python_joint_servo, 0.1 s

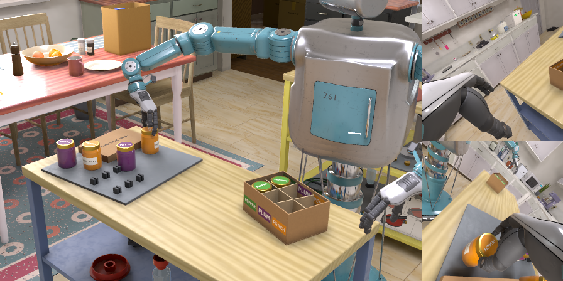R joints 85 93 -106 54 145 -79 -112, 294 -642 99, 0 0 -100, 52 85 0, 36, tips 15 13 125, 15 83 125, 6 44 74. L joints 86 44 -81 66 105 -48 -13, 647 244 172, -3 -27 -96, -87 47 -11, 84, tips 15 3 124, 21 -96 125, 4 -96 125. Torso joints 302. Base. Camera 1801 423 854, -81 -44 -40, -48 88 1
right.servo_j([1.481, 1.620, -1.842, 0.949, 2.526, -1.370, -1.951])
right.gripper.move(0.036)
right.move_thumb(0.015, 0.013, 0.125)
right.move_index(0.015, 0.083, 0.125)
right.move_middle(0.006, 0.044, 0.074)
left.servo_j([1.506, 0.773, -1.412, 1.145, 1.836, -0.830, -0.226])
left.gripper.move(0.084)
left.move_thumb(0.015, 0.003, 0.124)
left.move_index(0.021, -0.096, 0.125)
left.move_middle(0.004, -0.096, 0.125)
torso.move(0.302)
base.move(0.000, 0.000, 0.000)

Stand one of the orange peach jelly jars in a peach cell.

right.gripper.move(0.019)
right.move_thumb(0.016, 0.029, 0.123)
right.move_index(0.017, 0.064, 0.123)
right.move_middle(0.006, 0.044, 0.071)
left.gripper.move(0.083)
left.move_middle(0.005, -0.096, 0.125)
